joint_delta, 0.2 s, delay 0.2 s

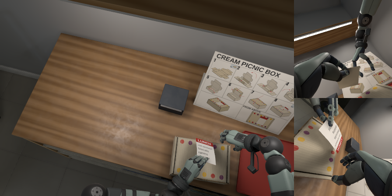R joints 115 14 32 52 9 -52 -75, 650 -133 1002, -4 -8 -100, 41 91 -8, 42, tips 13 12 105, 18 67 106, 4 67 105, -11 68 102. L joints 70 26 72 108 -62 40 -116, 560 -42 1039, 71 -57 -41, -53 -5 -85, 0, tips 13 -35 103, 15 -42 105, 5 -38 53, -9 -36 47. Torso joints 736. Base. Camera 395 145 1952, 36 9 -93, 25 -97 0

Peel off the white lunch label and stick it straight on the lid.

R500500500500500500500501t500500500i500500500m500500500r500500500 L443479461470427450462501t503482492i503517491m500501501r500500501 B500500500
